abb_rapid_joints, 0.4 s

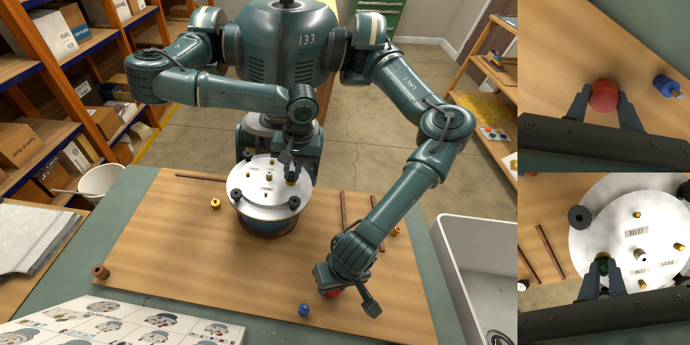R joints 98 4 -97 103 -83 82 97, 341 63 204, 0 -1 -100, -1 -100 1, 14. L joints 84 27 -113 67 -85 65 -121, 553 194 35, 0 1 -100, 33 -94 -1, 40. Torso joints 485. Base. Camera 774 51 676, -67 -12 -74, -16 99 -1
T_ROB_R: MoveAbsJ [98.4,4.4,-97.2,102.5,-83.3,82.2,97.5], vmax, fine, tool0;
T_ROB_R: g_MoveTo 14.3;
T_ROB_L: MoveAbsJ [83.8,26.5,-112.9,66.6,-85.0,64.7,-120.6], vmax, fine, tool0;
T_ROB_L: g_MoveTo 40.1;
Set_torso [484.8];
Set_base [0.0,0.0,0.0];

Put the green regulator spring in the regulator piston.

T_ROB_R: MoveAbsJ [98.0,4.4,-97.6,102.5,-83.8,81.8,97.6], vmax, fine, tool0;
T_ROB_R: g_MoveTo 9.7;
T_ROB_L: g_MoveTo 35.2;
